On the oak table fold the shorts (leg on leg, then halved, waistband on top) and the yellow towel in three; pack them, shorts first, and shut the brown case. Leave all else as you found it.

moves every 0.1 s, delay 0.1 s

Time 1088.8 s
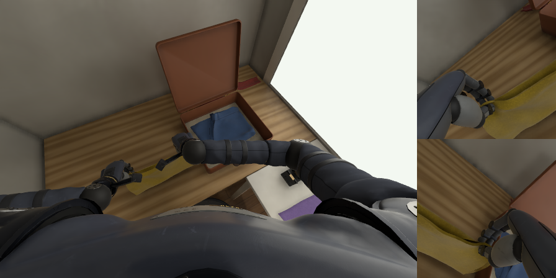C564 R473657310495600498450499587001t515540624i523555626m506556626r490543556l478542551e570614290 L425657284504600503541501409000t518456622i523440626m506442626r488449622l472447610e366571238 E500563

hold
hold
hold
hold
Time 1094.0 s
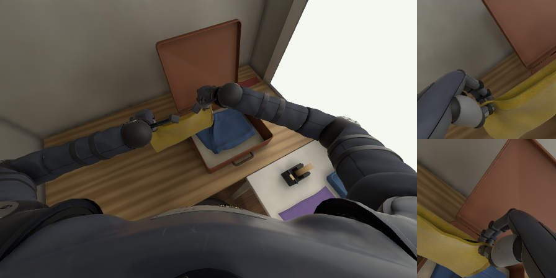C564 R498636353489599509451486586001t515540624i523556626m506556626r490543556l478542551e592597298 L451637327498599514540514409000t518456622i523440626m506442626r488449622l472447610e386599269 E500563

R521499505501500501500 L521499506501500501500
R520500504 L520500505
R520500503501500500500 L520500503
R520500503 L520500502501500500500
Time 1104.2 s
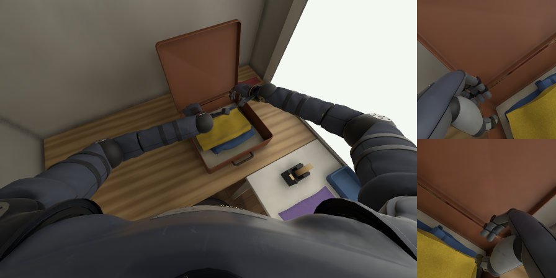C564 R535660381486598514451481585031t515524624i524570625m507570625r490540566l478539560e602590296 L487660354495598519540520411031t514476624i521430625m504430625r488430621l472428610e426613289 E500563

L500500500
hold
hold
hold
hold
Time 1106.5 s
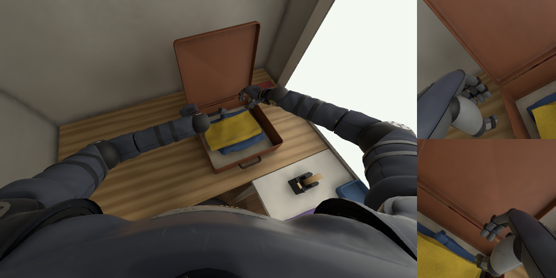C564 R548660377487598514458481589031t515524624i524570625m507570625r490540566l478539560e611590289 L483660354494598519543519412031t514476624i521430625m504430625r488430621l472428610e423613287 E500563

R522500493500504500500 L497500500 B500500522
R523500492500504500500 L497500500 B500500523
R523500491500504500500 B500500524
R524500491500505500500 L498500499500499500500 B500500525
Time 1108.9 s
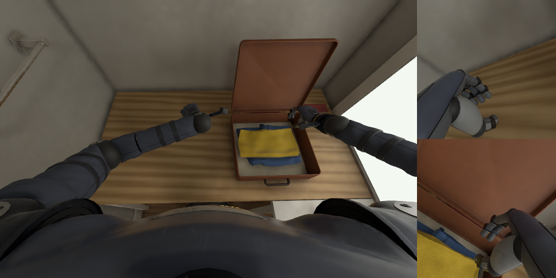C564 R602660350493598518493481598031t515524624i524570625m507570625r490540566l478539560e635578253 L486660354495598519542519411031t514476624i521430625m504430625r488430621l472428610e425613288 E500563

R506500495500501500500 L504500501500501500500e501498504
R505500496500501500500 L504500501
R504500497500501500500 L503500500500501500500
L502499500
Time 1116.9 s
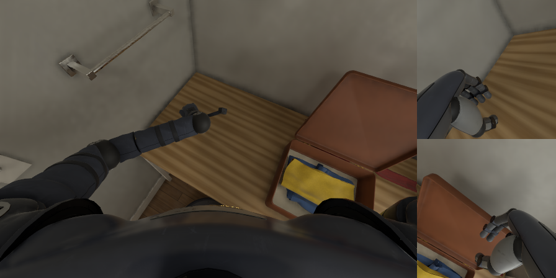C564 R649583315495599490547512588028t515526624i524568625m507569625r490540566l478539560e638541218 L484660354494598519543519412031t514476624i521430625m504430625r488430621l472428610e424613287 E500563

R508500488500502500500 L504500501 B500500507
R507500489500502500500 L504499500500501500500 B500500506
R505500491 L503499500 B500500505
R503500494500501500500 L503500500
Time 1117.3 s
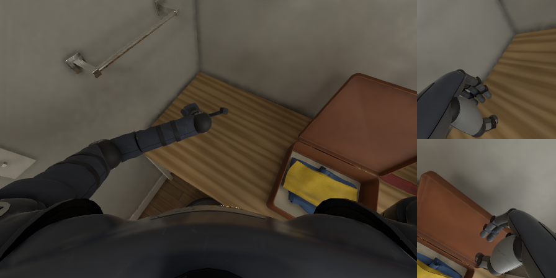C564 R653583310494599490550512586028t515526624i524568625m507569625r490540566l478539560e637540214 L486660354495598519541519411031t514476624i521430625m504430625r488430621l472428610e425613288 E500563

R503500495500501500500 L503500501 B500500501
R503500496 L503500501500501500500
R502500497500501500500 L503500500
R501499497
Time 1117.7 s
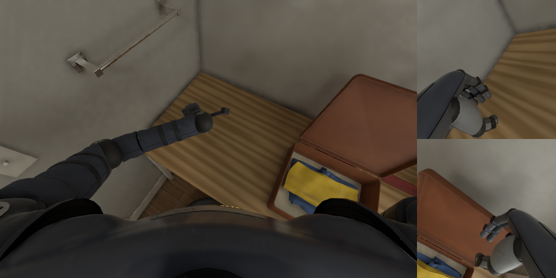C564 R654583308494599490551512585028t515526624i524568625m507569625r490540566l478539560e636539212 L487660354495598519540519411031t514476624i521430625m504430625r488430621l472428610e426613288 E500563

L501500500
L500500500
hold
hold
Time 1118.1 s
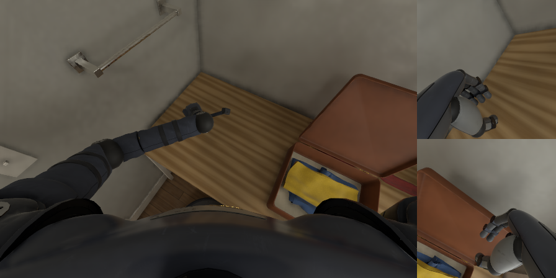C564 R654583308494599490551512585028t515526624i524568625m507569625r490540566l478539560e636539212 L488660354495598519540519411031t514476624i521430625m504430625r488430621l472428610e426613288 E500563

R501500503m500499500
R503500506499500501500
R506500511497500502500
R509500517496500502500t500501500
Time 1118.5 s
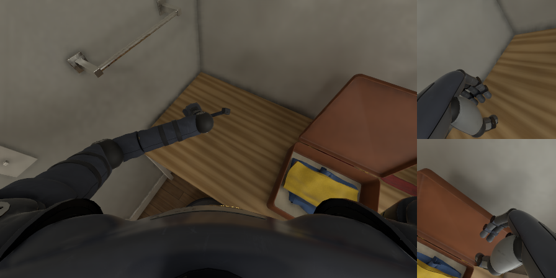C564 R655583310493599488551514585027t515526624i524568625m507568625r490540566l478539560e638540216 L488660354495598519540519411031t514476624i521430625m504430625r488430621l472428610e426613289 E500563

R511501521495500503500i500499500
R512501523494500503500
R511502522494500503500
R511502521495500503500
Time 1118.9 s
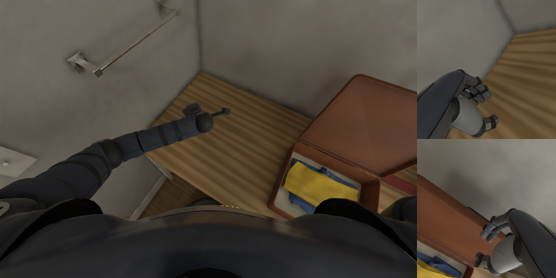C564 R660583319488597480550523583026t515526624i524567625m507568625r490540566l478539560e641546230 L487660354495598519540519411031t514476624i521430625m504430625r488430621l472428610e426613288 E500563

R510502520495500503500m500499500
R510502519494500503500
R509503518494500503500
R509504517494500503500t500501500
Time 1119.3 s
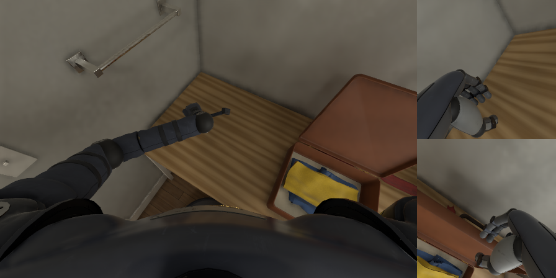C564 R664584327483594472549533581026t515526624i524567625m507567625r490540566l478539560e641553247 L487660354495598519540519411031t514476624i521430625m504430625r488430621l472428610e426613288 E500563

R508505515495500502500t500505499i500497500m500498500r500500499l500500499
R508505514495500502500t500501500i500499500m500501500r500501500l501500500
R507508512495500502500t500504499i500498499m500498499l501500499
R506512512496500502500t500499500i500499500m500500501r500500501l501500500
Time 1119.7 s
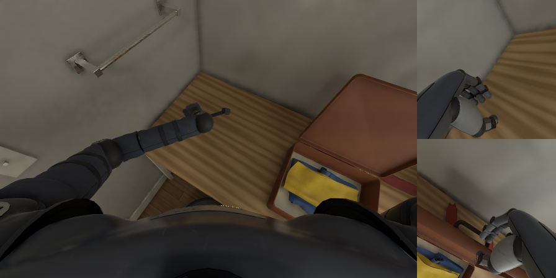C564 R667587333479591465547541578022t515529624i524565625m507566625r490541566l479539559e637557261 L487660354495598519540519411031t514476624i521430625m504430625r488430621l472428610e426613288 E500563

R506516511497500502500t500503500i500498500m500498500r500500499l500500499
R506519510497500502500t500499501i500500501m500499501r499500500l500500501
R506520508497500501500t500503500i500499500m500498500l499500500
R504518507497500501500t500498500i500501500m499500500r500500501l500500501
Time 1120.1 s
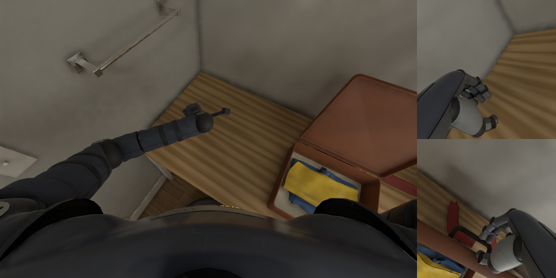C564 R670594337476589461546546576022t515528625i524564626m507564625r490540566l479539559e634558270 L487660354495598519540519411031t514476624i521430625m504430625r488430621l472428610e426613288 E500563

R503517504m500501500
R503517502t501504499m500501500
R504517500t503507500
R504516498500500499500t505510500
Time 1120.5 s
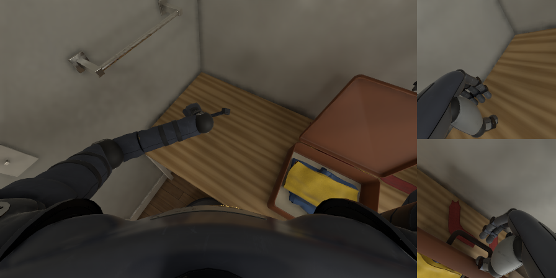C564 R671595339475587459545549575030t511520625i524565625m506565625r490540566l479539560e633557276 L488660354495598519540519411031t514476624i521430625m504430625r488430621l472428610e428613289 E500563

R504515497t506513499
Rt506517498
Rt507520498
R504511499t507522497
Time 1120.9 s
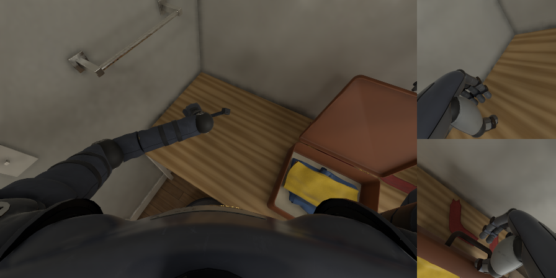C563 R671595339474587457544550575032t512518625i524565625m506565625r490540566l479539560e632557277 L488660354495598519540519411031t514476624i521430625m504430625r488430621l472428610e427613289 E500563

R505508500t508523496
R506505502t508521496
R506501504t507519496
R506499507t505519496
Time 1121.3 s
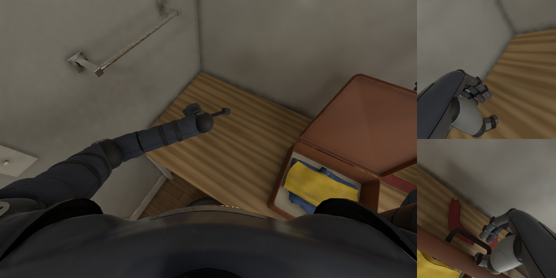C563 R671594339475587458545549575013t519537623i524565625m506565625r490540566l479539560e631557277 L488659354495598519540519411031t514476624i521430625m504430625r488430621l472428610e427613289 E500563

R505496508t498499500
R503495507t496489502
R502495505t495487503
hold
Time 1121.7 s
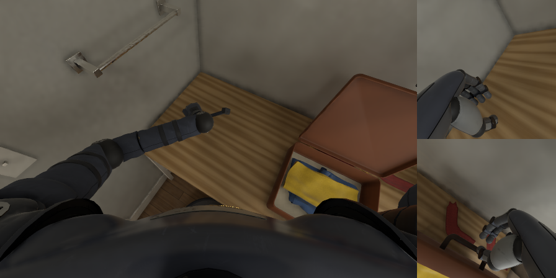C564 R673593341475588459545548575017t516533624i524565625m506565625r490540566l479539560e628554281 L487660354495598519540519411031t514476624i521430625m504430625r488430621l472428610e426613288 E500563

hold
hold
hold
hold
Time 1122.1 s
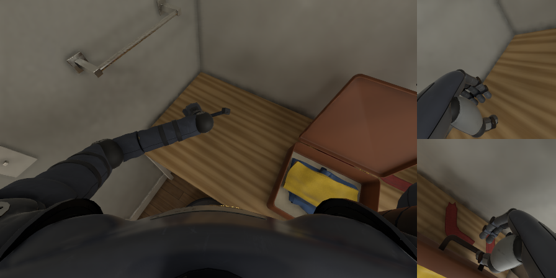C564 R673593342475588459545548575021t515529625i524565625m506565625r490540566l479539560e628554281 L487660354495598519540519411031t514476624i521430625m504430625r488430621l472428610e426613288 E500563

hold
R498499500
hold
hold
hold
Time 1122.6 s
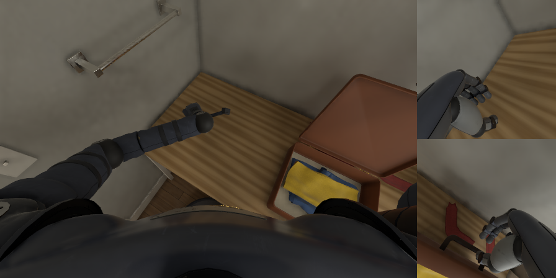C564 R673593342476588459545548575021t515529625i524565625m506565625r490540566l479539560e628554281 L487660354495598519540519411031t514476624i521430625m504430625r488430621l472428610e426613288 E500563

R500501500
R499502500
R498503499
R499504498
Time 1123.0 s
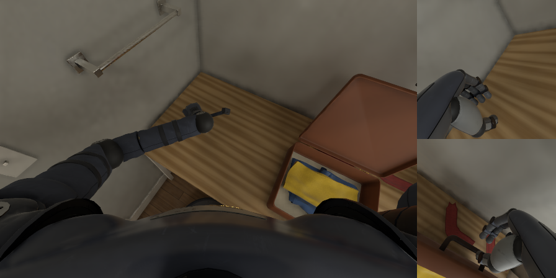C564 R672594342476588459545548575021t515529625i524565625m506565625r490540566l479539560e629555280 L487660354495598519540519411031t514476624i521430625m504430625r488430621l472428610e426613288 E500563

R499505498
R499505499
R498505499
R498506499
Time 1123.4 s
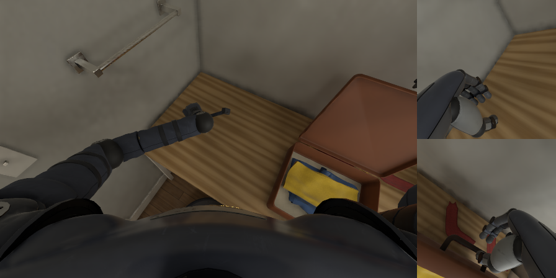C564 R672596341476588459545548575021t515529625i524565625m506565625r490540566l479539560e629556279 L487660354495598519540519411031t514476624i521430625m504430625r488430621l472428610e426613288 E500563

R498506498
R498505498
R498505498
R498505498
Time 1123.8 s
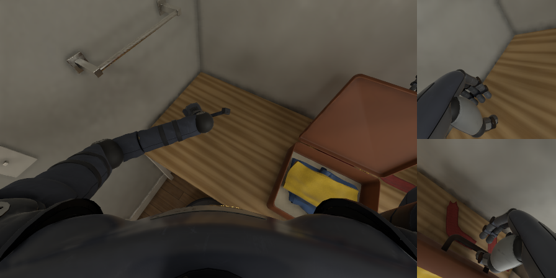C564 R671598341476588459545548575021t515529625i524565625m506565625r490540566l479539560e631558277 L487660354495598519540519411031t514476624i521430625m504430625r488430621l472428610e426613288 E500563

R499505498
R499505499
R498505499
R498505498
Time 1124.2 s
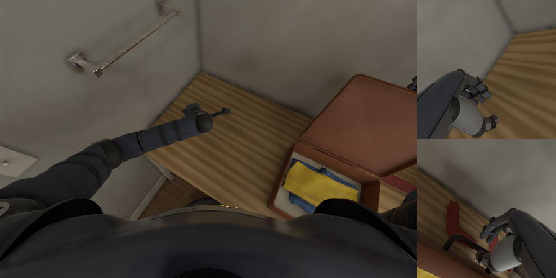C564 R671600340475588459545548575021t515529625i524565625m506565625r490540566l479539560e631560275 L487660354495598519540519411031t514476624i521430625m504430625r488430621l472428610e426613288 E500563

R498505497
R498505498
R498505498
R498505498
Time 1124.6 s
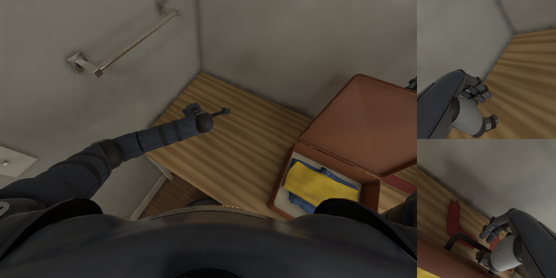C564 R670603339476588459545548575021t515529625i524565625m506565625r490540566l479539560e632561273 L487660354495598519540519411031t514476624i521430625m504430625r488430621l472428610e426613288 E500563

R498505498
R498505498
R499505498
R499505497
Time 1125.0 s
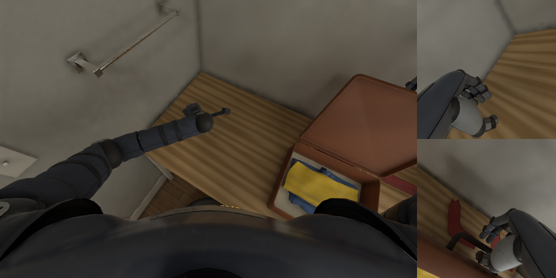C564 R669605338476588459545548575021t515529625i524565625m506565625r490540566l479539560e633562271 L487660354495598519540519411031t514476624i521430625m504430625r488430621l472428610e426613288 E500563

R498505497
R498505497
R498505498
R499505498
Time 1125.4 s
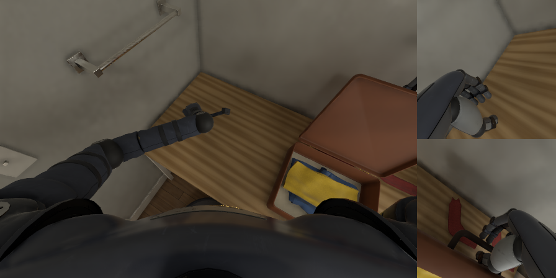C564 R669607337476588459545548575021t515529625i524565625m506565625r490540566l479539560e634563269 L487660354495598519540519411031t514476624i521430625m504430625r488430621l472428610e426613288 E500563

R499505497
R499504497
R499503498
Rt500499500
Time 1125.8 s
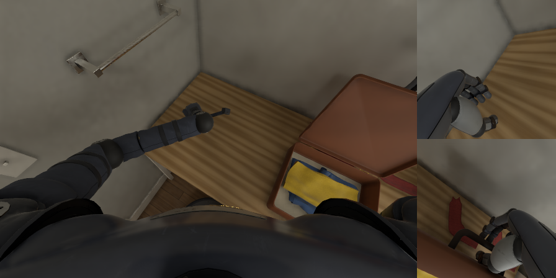C564 R668609336475588459545548575021t515530625i524565625m506565625r490540566l479539560e634564267 L487660354495598519540519411031t514476624i521430625m504430625r488430621l472428610e426613288 E500563

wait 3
Rt500505500i500495500m500495500
Rt500506500
Ri500495500m500495500
Rt500505500i500495500m500495500
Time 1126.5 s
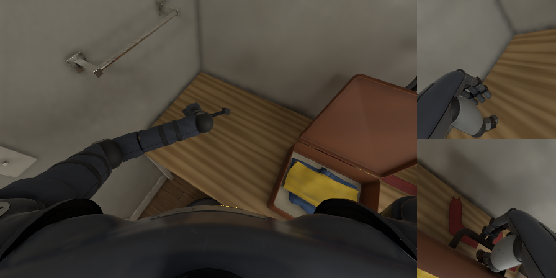C564 R668609336475588459545548575012t515534625i524561625m506561625r490540566l479539560e634564267 L487660354495598519540519411031t514476624i521430625m504430625r488430621l472428610e426613288 E500563

Rt500505500i500495500m500495500
Rt500505500i500494500m500495500
Rt500505500i500494500m500495500
Rt500503500i500497500m500499500
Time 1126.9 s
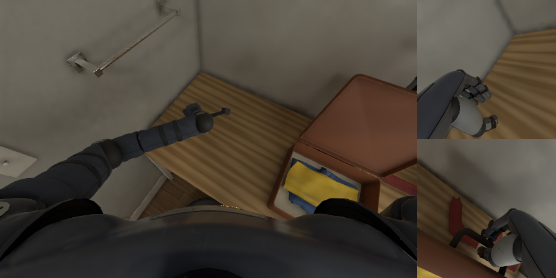C564 R668609336475588459545548575001t515539625i524555626m506555626r490540566l479539560e635564267 L487660354495598519540519411031t514476624i521430625m504430625r488430621l472428610e426613288 E500563

Rt501507497i499497498m500498498r500500499l500500499
Rt502515493i498494496m499495496r500500497l500500497
Rt502522490i498491495m499491495l501500497
Rt502520491r500500497
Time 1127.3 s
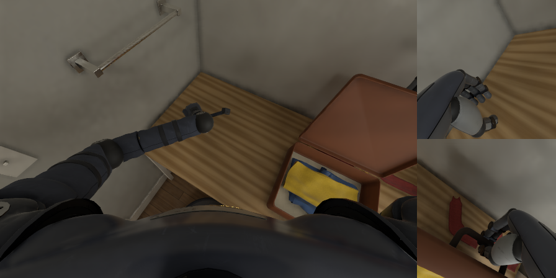C564 R668609336475588459545548575000t515542623i523551624m506551623r490540564l479539558e635564267 L488660354495598519540519411031t514476624i521430625m504430625r488430621l472428610e426613289 E500563

Rt502518492i498493497r500500497l501501497
Rr500500497
Rr500500497l500500498
R500499501501500500500r500500497l500500498
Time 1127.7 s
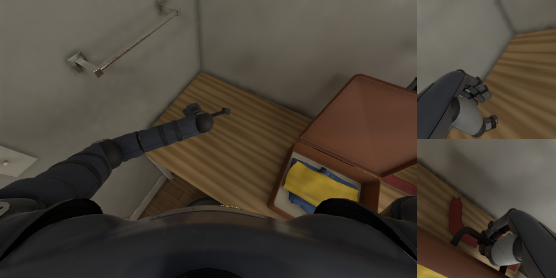C564 R668609336476588459545548575000t515543623i523551624m506549623r490540561l479540555e635564267 L488660354495598519540519411031t514476624i521430625m504430625r488430621l472428610e426613289 E500563

R499499498504500498500l500500498
R496498494505500497500r500501497l500501498
R493495489505500497500t502518492
R491493485505500498500l500501499
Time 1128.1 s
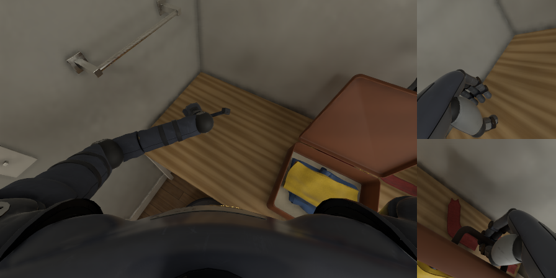C564 R667609334478590463547543577000t515544623i523552624m506549623r490541558l479540552e638562258 L487660354495598519540519411031t514476624i521430625m504430625r488430621l472428610e426613288 E500563

R489492482505500498500r499501499l500501499
R488492481504500498500
R488493481504500498500r500501499
R488494481504500498500r500502499
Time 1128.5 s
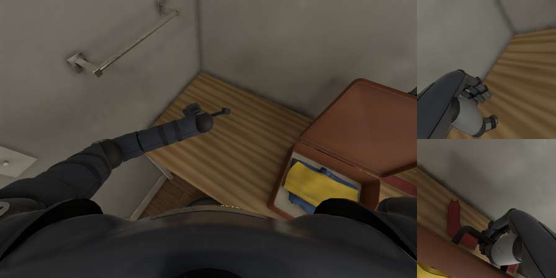C564 R663606327482593469548536580000t515545623i523552624m506549623r490542556l478542551e641553243 L487660354495598519540519411031t514476624i521430625m504430625r488430621l472428610e426613288 E500563

R487494481503500498500
R487495481503500499500e498477472
R487495480503500499500
R488496481504500499500
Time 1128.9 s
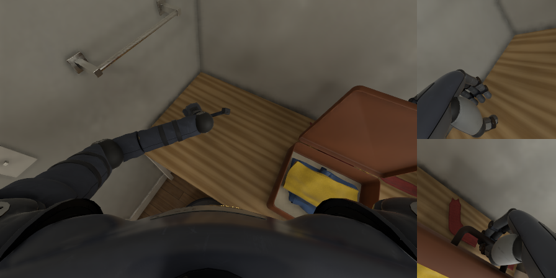C564 R658604319484595474549530582000t515545623i523552624m506549623r490543556l478542551e640542232 L487660354495598519540519411031t514476624i521430625m504430625r488430621l472428610e426613288 E500563

R488497481504500498500
R487497481505500497500
R487498480505500497500
R487498480505500497500
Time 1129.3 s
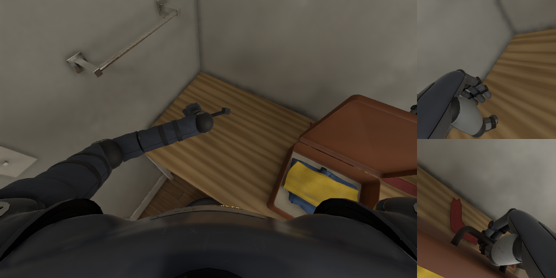C564 R653604311488597480550523583000t515545623i523552624m506549623r490543556l478542551e637533221 L487660354495598519540519411031t514476624i521430625m504430625r488430621l472428610e426613288 E500563

R487499480505500497500
R487500481505499497500
R487500481505499497500
R487501481505500497500
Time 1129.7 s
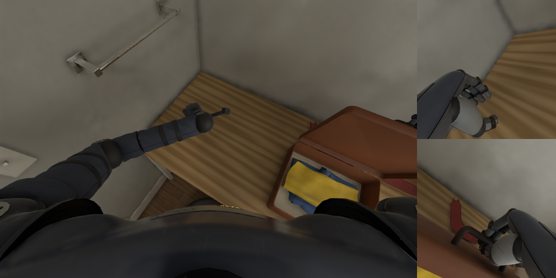C564 R648604303493599487551515585000t515545623i523552624m506549623r490543556l478542551e632526211 L487660354495598519540519411031t514476624i521430625m504430625r488430621l472428610e426613288 E500563

R487502481505500497500
R487502481505500497500
R488502483505500498500
R490501487504500498500
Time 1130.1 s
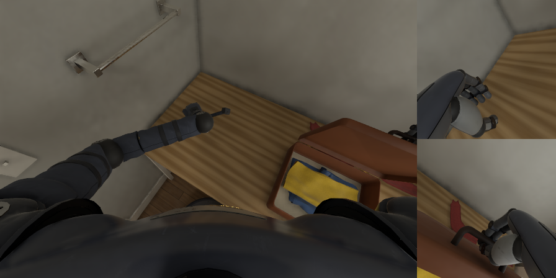C564 R644606295497600495551506586000t515545623i523552624m506549623r490543556l478542551e627522202 L487660354495598519540519411031t514476624i521430625m504430625r488430621l472428610e426613288 E500563

R493501491
R495500495501500499500
hold
hold
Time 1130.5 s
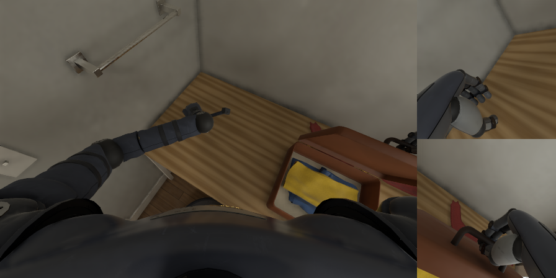C564 R641607292498600498552502586000t515545623i523552624m506549623r490543556l478542551e625522200 L487660354495598519540519411031t514476624i521430625m504430625r488430621l472428610e426613288 E500563

hold
hold
R498498502500499500500 B500500499
L500500500 B500500498
R497498503 L501500500 B500500496
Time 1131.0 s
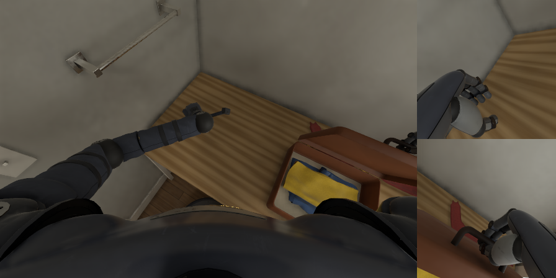C564 R641607292498600498551502586000t515545623i523552624m506549623r490543556l478542551e625522200 L487660354495598519540519411031t514476624i521430625m504430625r488430621l472428610e426613288 E500563

R497498503 L503500500500501500500 B500500493
R497498504500499500500 L504500500 B500500491
R497498504 L504500500500501500500 B500500490
R497498505500499499500 L503499500 B500500489
